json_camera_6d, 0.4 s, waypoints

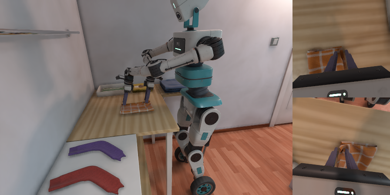R 1 22 1237, -18 90 39, 13 41 -90, 32. L -176 40 1218, -23 88 42, -13 -46 88, 32. Base. Camera 1322, -6 -92 -40
{"right": {"position": [0.001, 0.022, 1.237], "rotation": [0.976, 0.113, 0.189, 0.127, 0.411, -0.903], "gripper": 0.032}, "left": {"position": [-0.176, 0.040, 1.218], "rotation": [-0.965, -0.149, -0.215, -0.125, -0.456, 0.881], "gripper": 0.032}, "base": [0.000, 0.000, 0.000]}

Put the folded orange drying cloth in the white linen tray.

{"right": {"position": [-0.003, 0.011, 1.253], "rotation": [0.974, 0.101, 0.203, 0.132, 0.476, -0.870], "gripper": 0.032}, "left": {"position": [-0.178, 0.032, 1.233], "rotation": [-0.964, -0.137, -0.229, -0.129, -0.512, 0.849], "gripper": 0.032}, "base": [0.001, 0.000, 0.000]}
